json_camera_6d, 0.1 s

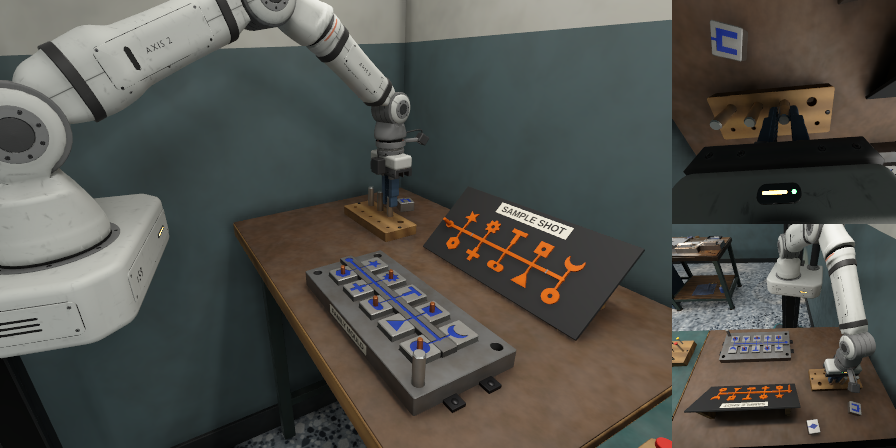R 136 -59 967, 5 92 40, 44 34 -83, 15. Base. Camera 400, -4 -92 -40
{"arm": {"position": [0.136, -0.059, 0.967], "rotation": [0.897, -0.216, 0.386, 0.440, 0.337, -0.832], "gripper": 0.015}, "base": [0.000, 0.000, 0.000]}

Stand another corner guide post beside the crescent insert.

{"arm": {"position": [0.135, -0.067, 0.963], "rotation": [0.897, -0.218, 0.386, 0.440, 0.338, -0.832], "gripper": 0.000}, "base": [0.000, 0.000, 0.001]}
